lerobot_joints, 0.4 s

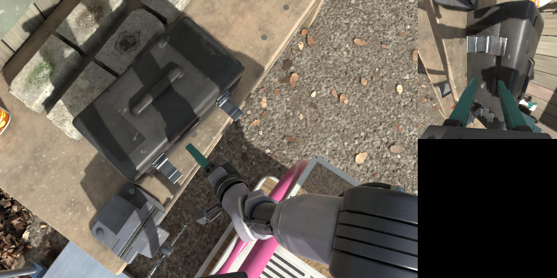R joints -116 29 -7 140 54 -49 92, 154 425 151, 23 76 -61, 9 61 79, 40. Camera 9 289 1135, 19 13 -97, 57 -82 0
{"j1.pos": -116.1, "j2.pos": 29.1, "j3.pos": -6.9, "j4.pos": 140.3, "j5.pos": 54.1, "j6.pos": -48.8, "j7.pos": 92.0, "grip.pos": 50}

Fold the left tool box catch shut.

{"j1.pos": -117.1, "j2.pos": 38.1, "j3.pos": -2.5, "j4.pos": 140.9, "j5.pos": 49.5, "j6.pos": -57.1, "j7.pos": 105.6, "grip.pos": 0}
